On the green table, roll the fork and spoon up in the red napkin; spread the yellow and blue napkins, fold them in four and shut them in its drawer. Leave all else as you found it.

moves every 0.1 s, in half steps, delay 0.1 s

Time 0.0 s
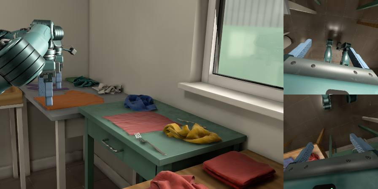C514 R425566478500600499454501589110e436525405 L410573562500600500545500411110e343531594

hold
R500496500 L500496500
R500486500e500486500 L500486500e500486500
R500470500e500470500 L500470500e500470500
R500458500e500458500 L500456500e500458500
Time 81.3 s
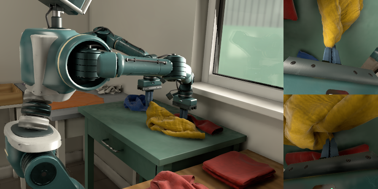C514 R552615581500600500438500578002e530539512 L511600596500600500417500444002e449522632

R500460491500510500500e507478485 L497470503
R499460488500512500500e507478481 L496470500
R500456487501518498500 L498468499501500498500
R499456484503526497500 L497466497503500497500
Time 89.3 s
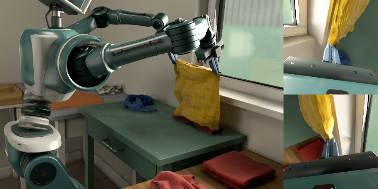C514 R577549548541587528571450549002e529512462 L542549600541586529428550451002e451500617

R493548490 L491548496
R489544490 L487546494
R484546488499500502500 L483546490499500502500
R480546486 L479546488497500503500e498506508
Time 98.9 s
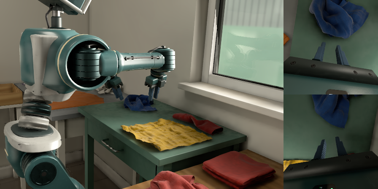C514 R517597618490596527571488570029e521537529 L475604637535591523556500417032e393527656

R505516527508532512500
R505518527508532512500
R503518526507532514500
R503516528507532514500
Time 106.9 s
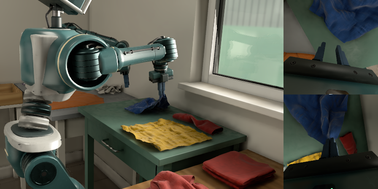C514 R528590611509598517591485540002e522527526 L484591650513599507490508401032e403521654

L502524481500532509500
L502522481500532509500
L501522483500530509500
L502524481500532509500
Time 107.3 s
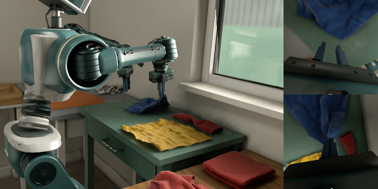C514 R528590611509598517591485540002e522527526 L484596646508600505467507406032e407521654

L504524482499532506500
L506522483498532504500
L506524483498534504500
L506524483500534504500e520504496
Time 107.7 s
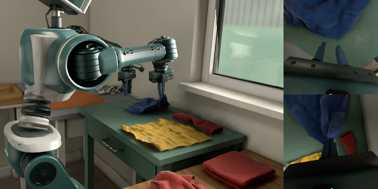C514 R528590611509598517591485540002e522527526 L485601643505600503445505417032e411524653

L504526482500534504500
L507524481498534504500
L506526483497532505500
L508526484497532505500
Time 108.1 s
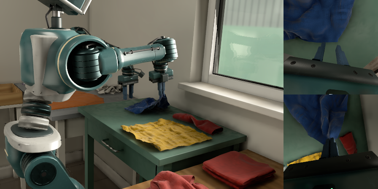C514 R528590611509598517591485540002e522527526 L486606639502600501426502432032e415526652

L508524484498530504500
L505514489499520502500
hold
hold
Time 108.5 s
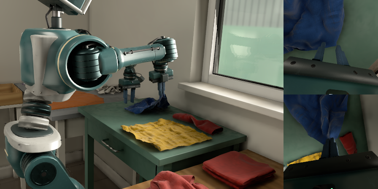C514 R528590611509598517591485540002e522527526 L487610637500600500417500444032e418528652

hold
R493476501499508497500 L484492506496494498500
R486450502497516497500 L469486510491488496500
R479436503498520495500 L461482513488484492500
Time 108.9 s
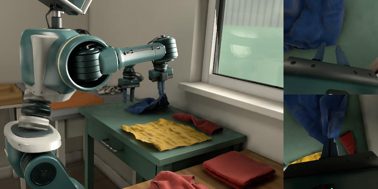C514 R526585611511598516592484535002e521524527 L484608638501600497420499441032e414527653

R479440502497520497500 L464482512488484492500e444496512
R480442500497520497500 L466484511489484495500e443494509
R478440501497520497500 L465484510489484495500e444500507
R475442502502522496500 L465486510489484490500e436504506
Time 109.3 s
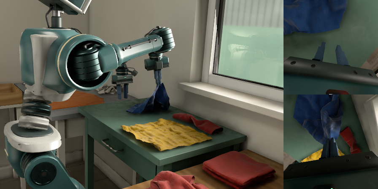C514 R522573611516598512596481521002e518516529 L477605640507599490427498432032e401527655

R473442501505524498500 L466484511491486487500
R471442500506526501500 L467486509491488487500
R471442502508528502500 L470484508491488487500
R469444501508528502500 L470486508491488487500
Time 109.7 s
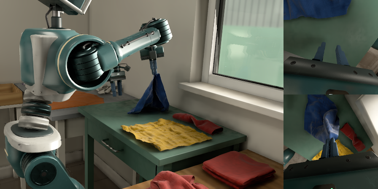C514 R516561611519597513598480502002e515509529 L470601642518597484434500425032e387529655

R467444500508526502500 L471486506491488487500
R465444499506526501500 L471486506491488485500
R465448499506526501500 L473486505493490486500
R477466498 L480492504495494491500
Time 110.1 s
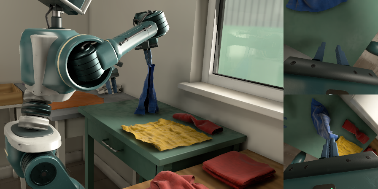C514 R510551611521597514597481485002e512504529 L464599643528594481440501420032e377531654

R494488499502506501500
hold
R502502501
L500500500
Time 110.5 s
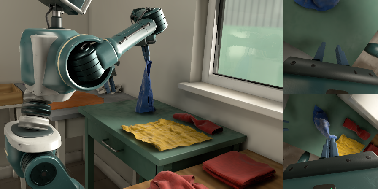C514 R508548611521597514596482480002e510501529 L463598644530593480441501419032e372532653

hold
R502496501502506501500 L501498498498498499508
R504484502507516503500 L500492496496492494500
R504476500511526505500 L498488495492488488500
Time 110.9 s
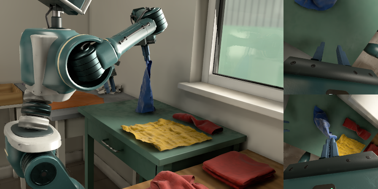C514 R508547611521597515595483475002e510501529 L463597643532592479443501418040e371532652

R506472501513530506500 L498486495492488488500
R506474501515530507500 L499488493492488488500
R508474502515530507500 L500488491492488488500
R506476501513530506500 L499488493493488486500
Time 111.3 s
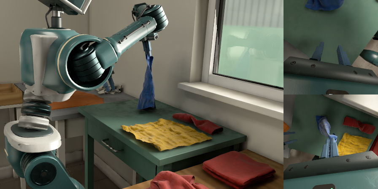C514 R509541611520596520588491454002e511498526 L463595642542588478451501413040e365534650

R505476503513530506500 L501486494493490486500
R505478503513530506500 L501488494492490488500
R508480502513530506500 L502490492492488488500
R506482501513530506500 L502490492492488488500
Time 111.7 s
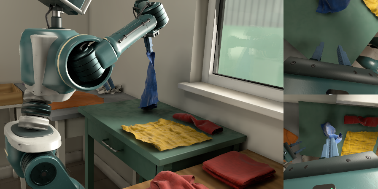C514 R511536611521595524576500435002e511496525 L463592640552582477458501409040e359536648

R505484503513530506500 L501490494492488488500
R505486503512530508500 L501490494492490488500
R507488503511530510500 L502492492494492489500
R506490501511532510500e497490492 L502492492498494490500
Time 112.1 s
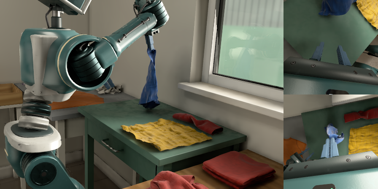C514 R512533612522594528560510420002e511495523 L463590639561576477465500406040e355537646

R505490503512532512500e497490492 L502494492500494491500
R504490502512532512500 L502494492498494490500
R505490503510532511500 L502492492497494492500
R505490503510530511500 L502492490497494492500
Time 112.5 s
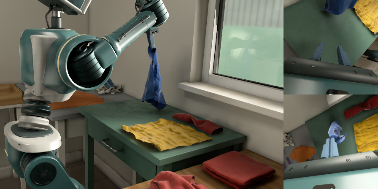C514 R513531612521593530538521410002e510493522 L463588637567571479469501405040e352538644

R505490503510530511500 L504492491497494492500
R505490503510532511500 L504494491498494490500
R505490503510532511500 L502494490500494491500
R505492503510530511500 L502494490499494493500
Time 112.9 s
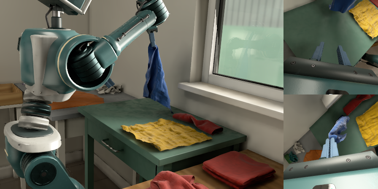C514 R514529613521592532515530406002e510493521 L464587635572567481474501404040e350539642

R506492501510530511500 L505492489497494492500
R506492501512532512500 L507494490498494490500
R505492503512532512500 L505494489498494490500
R505492503510532511500 L505494489497494492500
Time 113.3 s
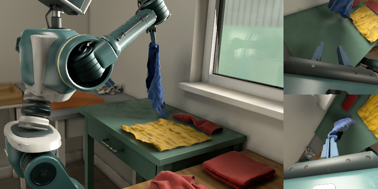C514 R515528613520591535491538408002e510492520 L465585633577562483478501402040e348539641

R505492503510532511500 L505494489499494493500
R505494503510530511500 L506496487499494493500
R505494503510530511500 L506496487498494490500
R507494503510532511500 L508496488498494490500
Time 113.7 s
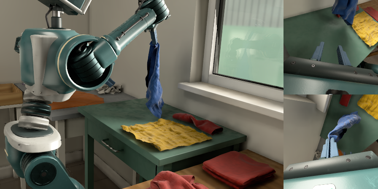C514 R516526614521590537468542415002e510491520 L466584630581557486482501402040e348539641

R505496503510532511500 L508496488498494490500
R505498503512532512500 L509496486499494493500
R505498503512532512500 L509496486499494493500
R507496503510530511500 L509496486497494492500
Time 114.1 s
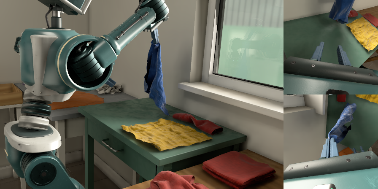C514 R518526614522589539445545429002e510490519 L468584628585552489487501401040e348539641

R505498504510530511500 L509496486498494490500
R503498503509526509500 L508496488499496493500
R502500501505514504500
L501500498
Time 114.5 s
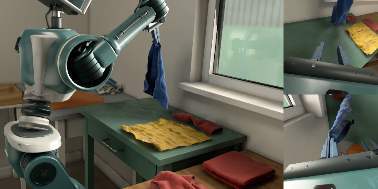C514 R518525615524588540432545442002e509490519 L469583625588548491490500401040e349539641

hold
hold
hold
hold
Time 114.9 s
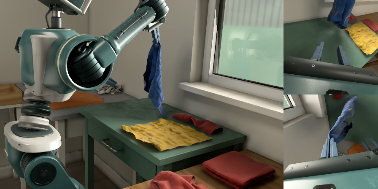C514 R518525615524588540432545442002e509490519 L469583625587548491490500401040e349539641

hold
hold
hold
hold
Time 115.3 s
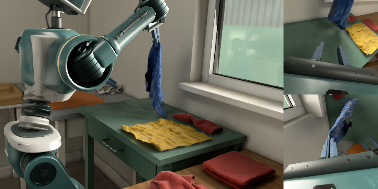C514 R518525615524588540432545442002e509490519 L469583625587548491490500401040e349539641

hold
hold
hold
hold
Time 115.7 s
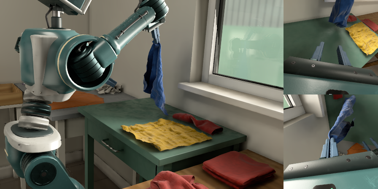C514 R518525615524588540432545442002e509490519 L469583625587548491490500401040e349539641

hold
hold
hold
hold
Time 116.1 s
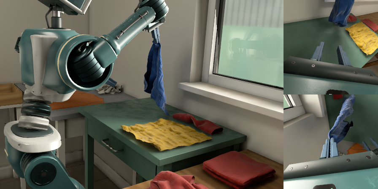C514 R518525615524588540432545442002e509490519 L469583625587548491490500401040e349539641

hold
hold
hold
hold
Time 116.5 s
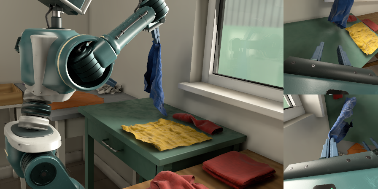C514 R518525615524588540432545442002e509490519 L469583625587548491490500401040e349539641

hold
hold
hold
hold
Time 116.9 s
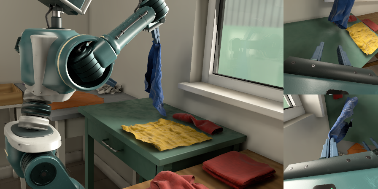C514 R518525615524588540432545442002e509490519 L469583625587548491490500401040e349539641

hold
hold
hold
hold
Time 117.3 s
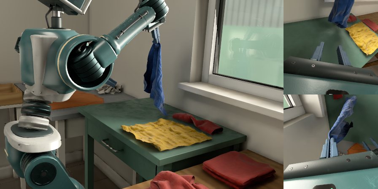C514 R518525615524588540432545442002e509490519 L469583625587548491490500401040e349539641

hold
hold
hold
hold
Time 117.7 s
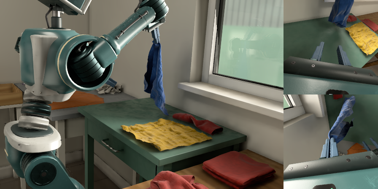C514 R518525615524588540432545442002e509490519 L469583625587548491490500401040e349539641

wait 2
L515494496498490508520
L532486493498480519500
L542480491498474523500
L540482490498472523500
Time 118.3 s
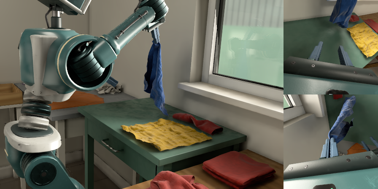C514 R518525615524588540432545442002e509490519 L473581624584555498499499400056e359536648

L535484490499472522500
L534486489499472522500
L533490486496474522500
L534494485497474521500
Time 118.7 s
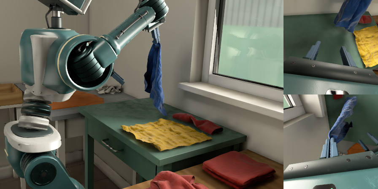C514 R518525615524588540432545442002e509490519 L481578622573568513519499402060e380528654

L534498485501470512500
L534498485504466500500e606474498
L534498485506466492500e604482491
L534498485506466492500
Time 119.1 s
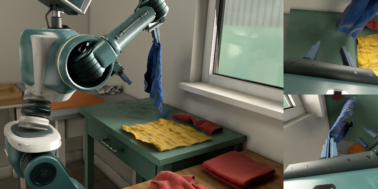C514 R518525615524588540432545442002e509490519 L488577619564571529540501408060e403522654

L533498482506466492500
L533498480506466492500
L531498481506466492500
L529496480506466492500e597490452
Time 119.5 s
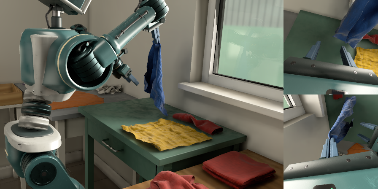C514 R518525615524588540432545442002e510490519 L495577615559566547561502421060e424522649

L530496478508466493500e592486448
L530496478508466493500e588498444
L527498475506466492500e578508446
L524498476506468492500e566498447
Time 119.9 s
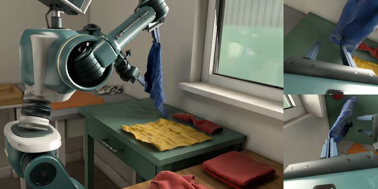C514 R518525615524588540432545442002e510490519 L501577611548561563579501439060e442521638

L514500484504480495500e542496462
R500498500
hold
L500500500
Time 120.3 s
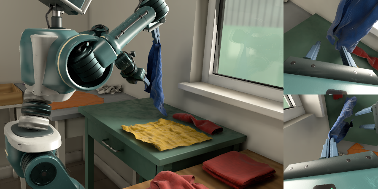C514 R518525615524588540432545442002e510490519 L503577608542558570586500449060e448520633

hold
hold
hold
hold
L506514511500500500492e497492501
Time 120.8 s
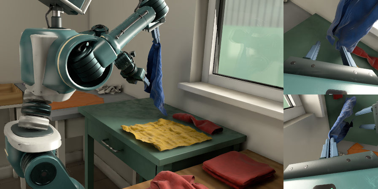C514 R518525615524588540432545442002e510490519 L504576608542558570586500448060e448520633

L512528521e499488497
L515530525e497494501
L512526521e498506504
L510522520e497510507
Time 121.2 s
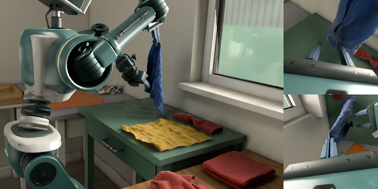C514 R518525615524588540432545442002e509490519 L506581612542558570586500448052e447520633

L509518518
L509516518
L509514515
L508510512
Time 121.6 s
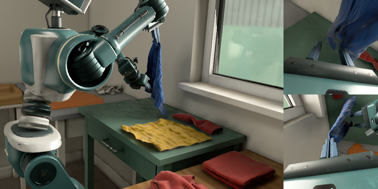C514 R518525615524588540432545442002e510490519 L508585615542558570586501448052e447522634

L506506511
hold
hold
hold
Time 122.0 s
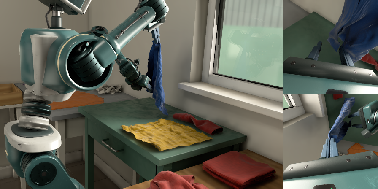C514 R518525615524588540432545442002e510490519 L509586617542558570586500449052e446522634

hold
hold
hold
L500500500500500500492
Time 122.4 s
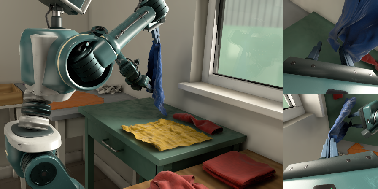C514 R518525615524588540432545442002e510490519 L509586617542558570586500448052e446522634

hold
L502500501
hold
hold
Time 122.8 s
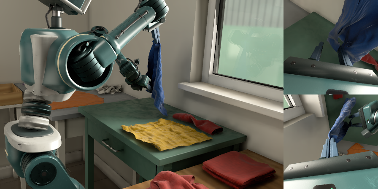C514 R518525615524588540432545442002e510490519 L509586617542558570586500448044e446522634

L501500498500500500491
hold
hold
L502500501
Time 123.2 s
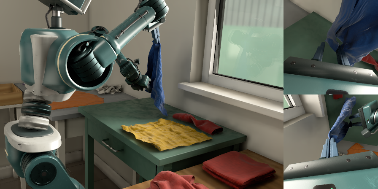C514 R518525615524588540432545442002e510490519 L509586617542558570586500448035e447522634

L502500501500500500491
hold
hold
hold
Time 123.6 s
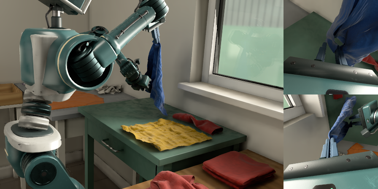C514 R518525615524588540432545442002e510490519 L509586617542558570586500448026e447522634

L500500500500500500492
L502500501
hold
hold
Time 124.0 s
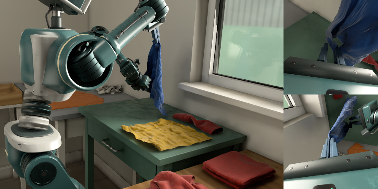C514 R518525615524588540432545442002e510490519 L510586617542558570586500449018e447522634

hold
hold
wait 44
L500500500500500500491
hold
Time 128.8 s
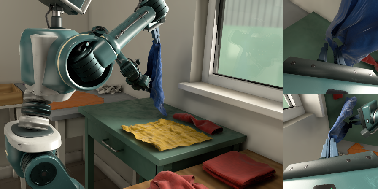C514 R518525615524588540432545442002e510490519 L510586617542558570586500448016e447522634

L502500501
hold
L500500500500500500495
L501500498
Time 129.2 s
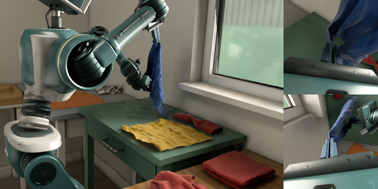C514 R518525615524588540432545442002e510490519 L510586617542558570586500448002e447522634

hold
hold
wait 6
R501502498497494497500 L491490514497514503500
R502504496496488494500 L482482525493526506500
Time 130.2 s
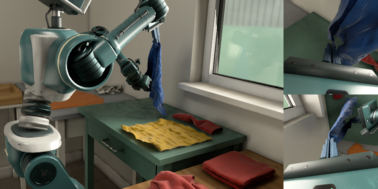C514 R518525615524588540432545442002e510490519 L510586617542558570585501448001e445522636

R501504498494484493500 L477476531492532507500e418464553
R501506498493484492500 L476478528492534507500e415468545
R503506497493484492500 L478478528494534508500
R502506496493484490500 L478478528492534507500
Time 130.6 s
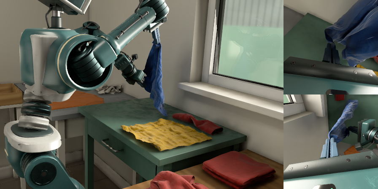C514 R519526614524589539442545433002e510490519 L505582623554564555571501429001e427515646

R502506496493484490500 L478476528491534509500
R502508496493482490500 L478476528491534509500
R502508496493482492500 L479476526494532508500
R503508497494484493500 L479478526494532508500
